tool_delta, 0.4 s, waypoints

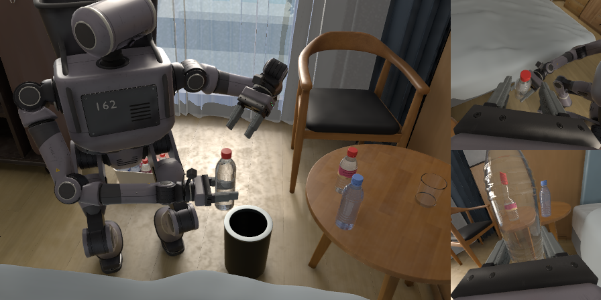R 39 840 916, 99 4 16, 16 1 -99, 58. L 55 641 956, -51 62 -60, -76 0 64, 58. Camera 1533, 1 60 80, 100 -2 0

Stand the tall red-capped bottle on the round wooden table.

R501500500500500500494 L498501549500500500500
